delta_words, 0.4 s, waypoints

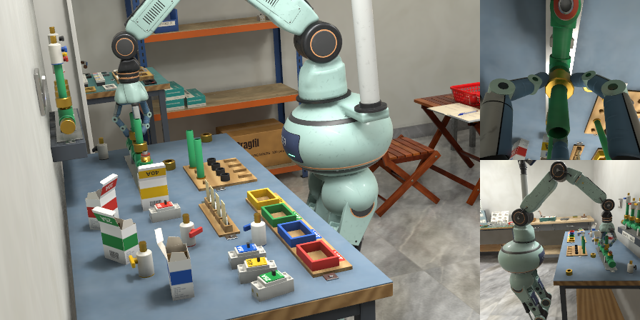R -340 464 1791, 0 100 0, 99 0 -16, 31, tips 0 -25 146, 20 12 146, -20 12 146. Base. Camera 574, -2 30 95, 100 8 0

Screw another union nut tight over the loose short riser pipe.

R down 8 close 15t500520490i475486485m526486485
